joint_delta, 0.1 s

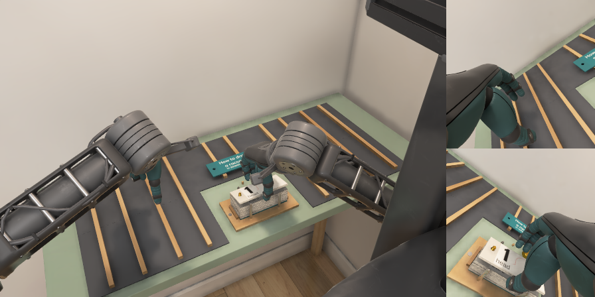R joints 32 14 -45 115 5 -94 41, 517 -25 887, 10 -1 -100, 99 12 10, 52, tips 14 11 124, 23 77 125, 6 78 125, -10 41 64. L joints 69 55 -70 121 45 -85 69, 535 198 947, 2 0 -100, -99 -12 -2, 61, tips 15 -8 124, 24 -84 125, 7 -85 125, -10 -40 66. Torso joints 364. Base. Camera -22 193 1469, 75 -20 -63, -31 -95 -6

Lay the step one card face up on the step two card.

R547477514444527501483512t500496500i500508500m500507500r500500502 L500499500498500501499501t500501500i500500500m500500500r500500500
